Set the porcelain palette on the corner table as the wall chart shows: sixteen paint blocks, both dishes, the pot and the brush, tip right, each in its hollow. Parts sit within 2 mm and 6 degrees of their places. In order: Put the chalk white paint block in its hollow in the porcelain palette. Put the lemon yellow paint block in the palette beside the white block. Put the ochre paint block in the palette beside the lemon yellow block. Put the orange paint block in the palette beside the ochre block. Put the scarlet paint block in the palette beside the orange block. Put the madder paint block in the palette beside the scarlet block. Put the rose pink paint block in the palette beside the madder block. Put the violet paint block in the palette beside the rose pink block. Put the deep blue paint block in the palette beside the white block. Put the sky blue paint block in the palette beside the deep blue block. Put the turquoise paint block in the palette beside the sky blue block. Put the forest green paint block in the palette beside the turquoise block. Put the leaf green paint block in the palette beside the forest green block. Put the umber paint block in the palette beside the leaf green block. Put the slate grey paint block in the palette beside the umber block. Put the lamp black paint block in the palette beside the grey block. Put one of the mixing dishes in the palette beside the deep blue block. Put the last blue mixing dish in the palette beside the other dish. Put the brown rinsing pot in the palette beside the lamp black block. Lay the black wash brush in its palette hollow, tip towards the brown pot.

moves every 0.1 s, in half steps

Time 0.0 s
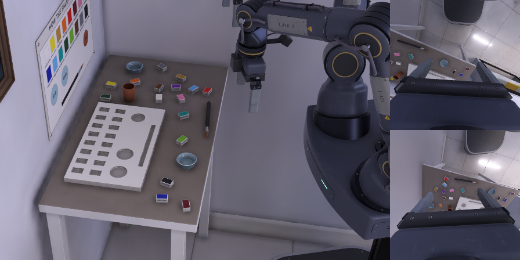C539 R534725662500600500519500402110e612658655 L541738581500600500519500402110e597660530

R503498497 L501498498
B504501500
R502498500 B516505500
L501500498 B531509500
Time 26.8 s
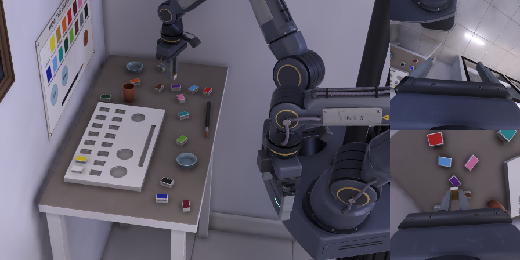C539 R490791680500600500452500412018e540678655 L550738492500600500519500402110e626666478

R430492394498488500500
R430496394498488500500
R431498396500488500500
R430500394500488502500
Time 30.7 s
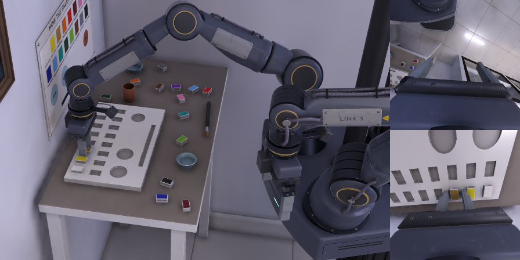C539 R434799596500600500484500401032e501704617 L550738492500600500519500402110e626666477

hold
hold
R502486501
R503472505
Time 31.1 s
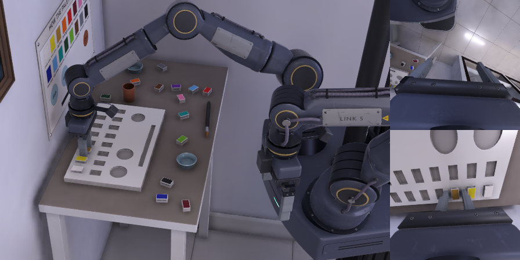C539 R434797597500600500484500401032e501704617 L550738492500600500519500402110e626666477

R508456523500494500500
R516452548500488500500
R526456580500486500500
R534466603500484500500
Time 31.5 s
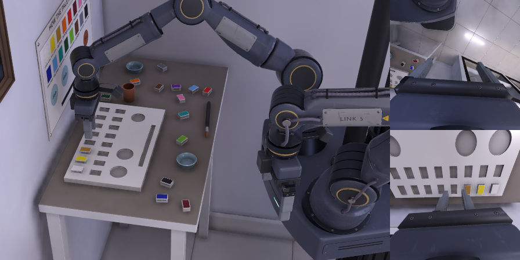C539 R438789608500600500492500400032e505697623 L550738492500600500519500402110e626666477

R539478618500482500500
R540488620500480500500
R540496620500480500500
R539498618500480500500
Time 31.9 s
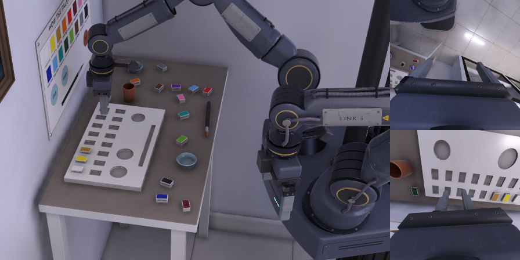C539 R445787633499600500506500400032e513691637 L550738492500600500519500402110e626666478

R539498616500482500500
R539498616500482500500
R538498620500482500500
R539500616500482500500e530508554
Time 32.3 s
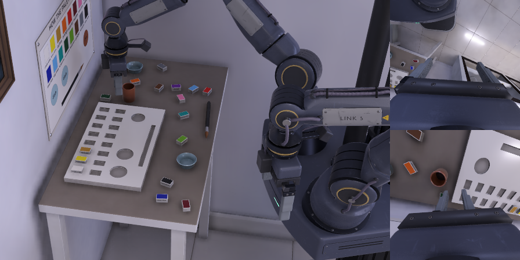C539 R453787657500600499519500402032e520689648 L550738492500600500519500402110e626666477

R539498618502480500500e532510554
R538500614502480500500
R536508611500482500500
R534520603500482500500
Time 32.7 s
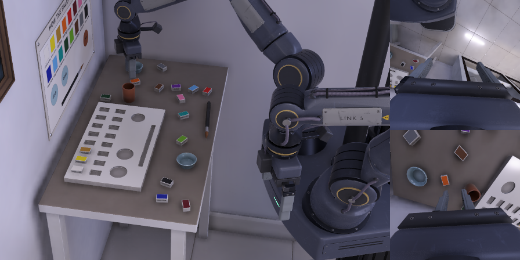C539 R461788681500600500533500406032e526692659 L550738492500600500519500402110e626666477

R522536565500484500500
R510544524500486500500
R502534500
R501518498502496500500
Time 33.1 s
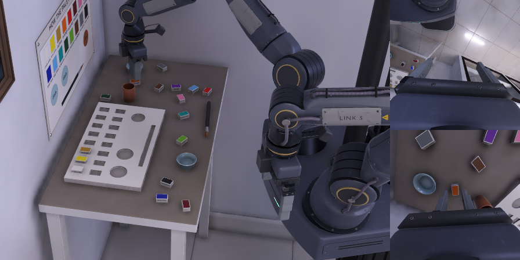C539 R462796687500600499540499409032e526698664 L550738492500600500519500402110e626666478

hold
hold
R502498500
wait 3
R501496498
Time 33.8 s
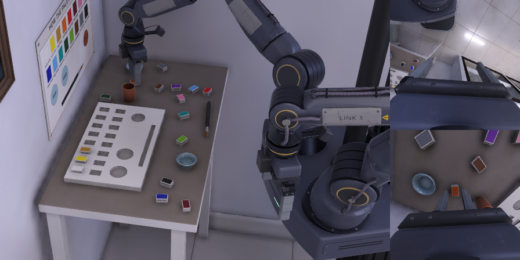C539 R462797686500600500541500409032e526698663 L550738492500600500519500402110e626666478

hold
hold
hold
R503512497
R503526497
